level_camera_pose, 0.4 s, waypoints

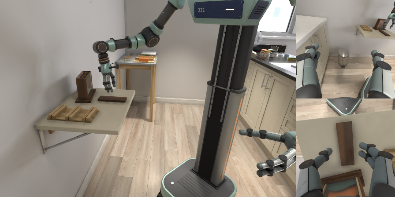R -206 383 1035, 22 97 -3, -13 0 -99, 67, tips 0 -43 146, 12 41 147, -12 41 146. L 297 323 411, -95 26 16, 15 -5 99, 126, tips 0 75 145, 12 -74 147, -12 -74 147. Base. Camera 469, 1 40 92, 100 -3 0
R449596509522597497487500401067t500500500i500500500m500500500 L574581353405526516515495599126t500500500i500500500m500500500 B500500500

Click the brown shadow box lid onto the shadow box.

R449600509523597498491500400067
